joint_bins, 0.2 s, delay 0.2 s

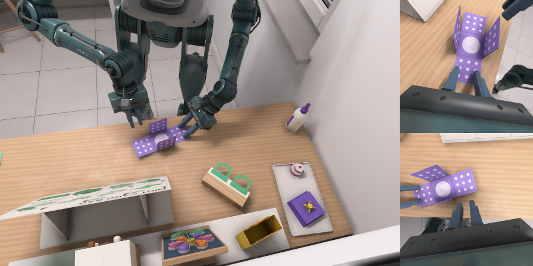R joints 27 21 -73 101 19 -73 -142, 356 -2 68, 29 19 -94, 58 -82 1, 16. L joints -23 10 -2 101 46 -55 114, 318 155 16, 39 -53 -76, -81 -59 -1, 33. Torso joints 466. Base. Camera 770 230 812, -49 -2 -87, -19 98 8

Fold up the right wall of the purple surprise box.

135 123 130 104 138 140 116 38 128 128 128 128 128 128 128 76 128 128 128 128
